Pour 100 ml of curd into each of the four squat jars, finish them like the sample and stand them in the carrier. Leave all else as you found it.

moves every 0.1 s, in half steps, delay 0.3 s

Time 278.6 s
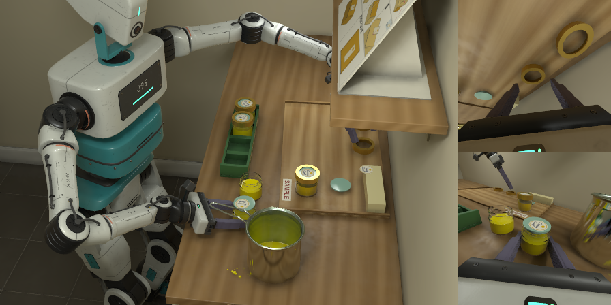C538 R514826581590534527529500404065e405773513 L610819663535585461575500566086e519749719

L501514499
hold
hold
L499500501500500500476
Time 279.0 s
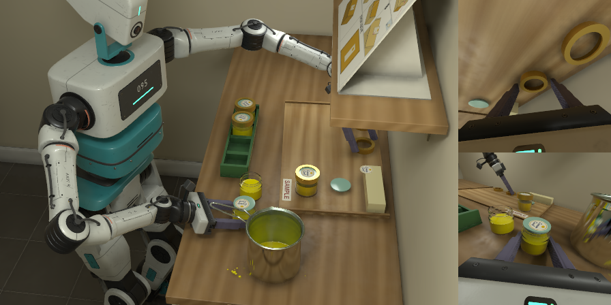C538 R514826581590534527529500404065e405773513 L611826662535585461575500566086e519752717

hold
hold
hold
hold
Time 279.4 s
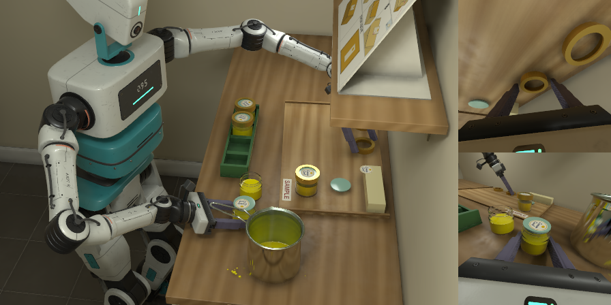C538 R514826581590534527529500404065e405773513 L611826662535585461575500566086e519752717

hold
hold
L500500500500500500490
hold
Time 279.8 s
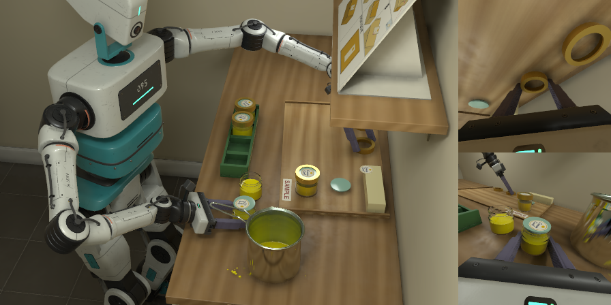C538 R514826581590534527529500404065e405773513 L611826662535585460575500566070e519752717

hold
L497486497
L490470490
L467464471500504500500e492470523
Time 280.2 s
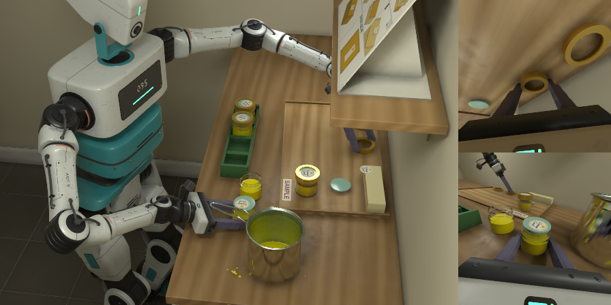C538 R514826581590534527529500404065e405773513 L611826662535585461575500566070e519752717

L443466450500506500500e488466527
L428466442500506500500e489470528
L425466439499508501500e490474521
L427464438499510501500e492476514
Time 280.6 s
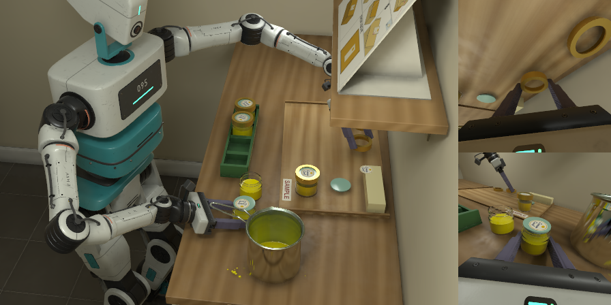C538 R514826581590534527529500404065e405773513 L604819656535585460576499565070e518747722

L425466439500508503500e496476504
L425466439500508503500
L427464438500508500500
L427464438500508500500
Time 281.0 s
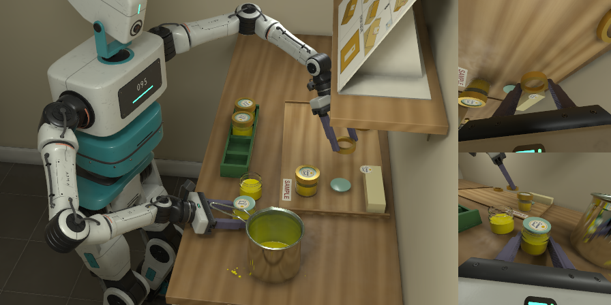C538 R514826581590534527529500404065e405773513 L587811642532585458580500561070e516741725

L427470438499508501500
L424482438499508501500e507478479
L422492436500508500500
L422498433500510500500
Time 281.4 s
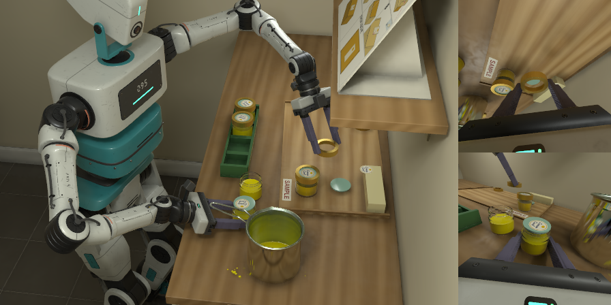C538 R514826581590534527529500404065e405773513 L571804628530585456583500556070e516737724

L421500435500510503500
L421500435500508503500
L421500435500508500500e512484453
L422500436500508500500e510480446
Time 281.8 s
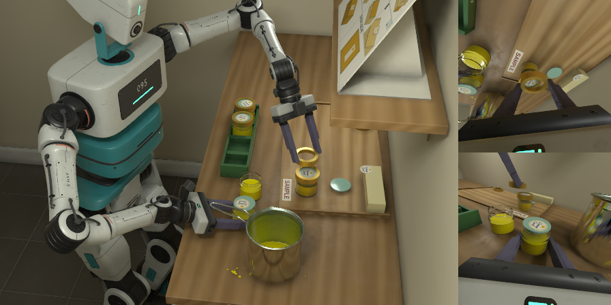C538 R514826581590534527529500404065e405773513 L554803614527585454586500550070e518734717

L422500436500508500500
L422500436499508501500
L421500435499510501500
L422498433500510500500e503488428
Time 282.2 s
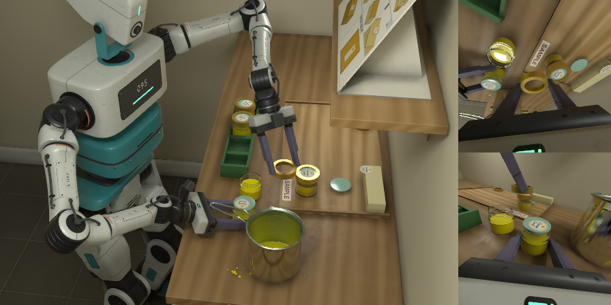C538 R514826581590534527529500404065e405773513 L534803598524585453589500545070e521730705

L422500436500508500500e499486424
L430506443500506500500
L443512453499506501500
L468522472
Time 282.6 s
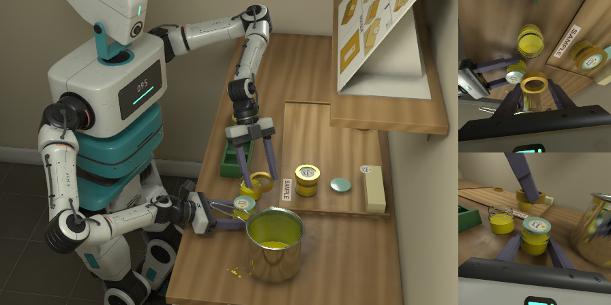C538 R514826581590534527529500404065e405773513 L519802585521585452592500540070e521728689

L491530492
L500520500
hold
hold
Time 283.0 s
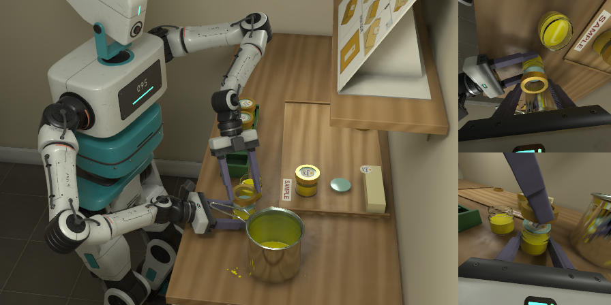C538 R514826581590534527529500404065e405773513 L511807579519585451593500537070e521730681

hold
hold
hold
hold
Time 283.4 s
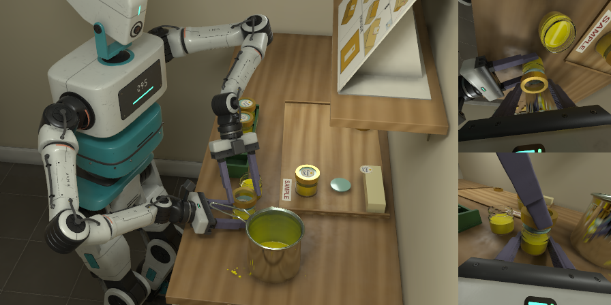C538 R514826581590534527529500404065e405773513 L511808579519585451593501537070e522731681

hold
L501508501
L503516500
L503516500
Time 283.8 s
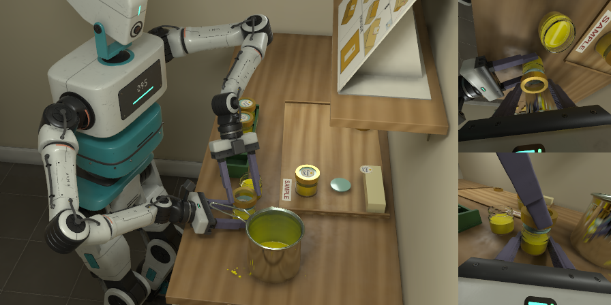C538 R514826581590534527529500404065e405773513 L511808579519585451593500537070e522731681

L500512500
L500510500
L497512500
L497516500
